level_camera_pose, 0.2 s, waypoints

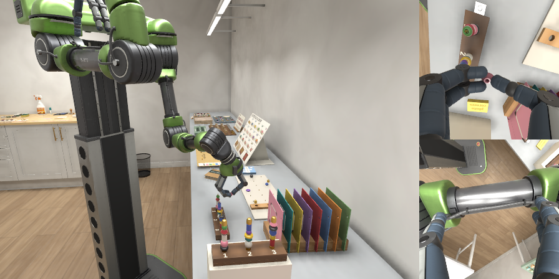R -338 -123 736, 0 100 0, 79 0 -61, 126, tips 0 -75 146, 12 74 147, -12 74 147. L 76 458 824, 0 100 0, 96 0 27, 4, tips 0 11 129, 12 -11 131, -12 -11 131. Base. Camera 1437, 0 27 96, 100 1 0
R415469434500600500579500439126t500500500i500500500m500500500 L519614456500600500596500527004t500500500i500500500m500500500 B500500500

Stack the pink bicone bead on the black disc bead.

L511613441500600500598500519001t500498499i500501499m500502499
